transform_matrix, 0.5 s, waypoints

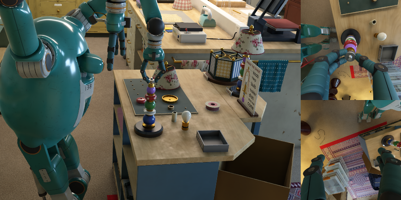R 308 -315 1248, 0 0 -100, 0 100 0, 126, tips 0 -75 146, 12 74 147, -12 74 147. L 393 108 1019, 0 0 -100, 99 12 0, 16, tips 0 17 145, 12 -16 147, -12 -16 146. Base. Camera 530 -1464 1651, -8 90 -42, 99 11 6
right matrix: -1.000 0.000 0.003 0.308 0.000 1.000 -0.002 -0.315 -0.003 -0.002 -1.000 1.248; gripper: 0.126; thumb: 0.000 -0.075 0.146; index: 0.012 0.074 0.147; middle: -0.012 0.074 0.147
left matrix: -0.116 0.993 -0.002 0.393 0.993 0.116 -0.003 0.108 -0.002 -0.002 -1.000 1.019; gripper: 0.016; thumb: 0.000 0.017 0.145; index: 0.012 -0.016 0.147; middle: -0.012 -0.016 0.146
base: 0.000 0.000 0.000

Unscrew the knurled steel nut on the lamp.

right matrix: -1.000 0.000 0.004 0.308 0.000 1.000 -0.002 -0.315 -0.004 -0.002 -1.000 1.248
left matrix: -0.719 0.695 -0.001 0.392 0.695 0.719 -0.002 0.108 -0.001 -0.002 -1.000 1.020; gripper: 0.002; thumb: 0.000 -0.002 0.137; index: 0.012 -0.003 0.141; middle: -0.012 -0.004 0.141
